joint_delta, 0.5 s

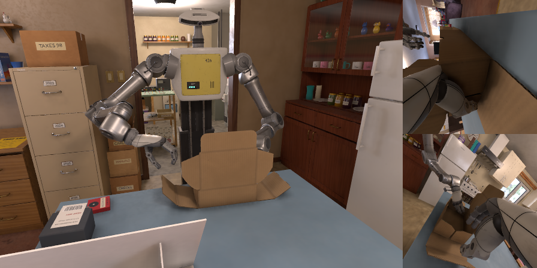R joints 23 51 -20 106 102 -65 -52, 564 -224 162, 5 37 -93, 17 91 37, 47, tips 13 19 134, 24 84 136, 6 82 135, -12 84 132. L joints 13 30 -44 103 19 -32 -52, 612 112 22, 78 4 -63, -3 100 2, 0, tips 16 -37 135, 23 -51 135, 7 -53 134, -12 -53 131. Torso joints 838. Base. Camera 1403 -227 542, -94 16 -31, 18 98 -2

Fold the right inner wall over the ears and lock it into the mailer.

R528461534287611366267501t500499500i500499500m500501500r500500500 L496496500481496523490500t502484496i499505498m500502499r500502499 B500500500
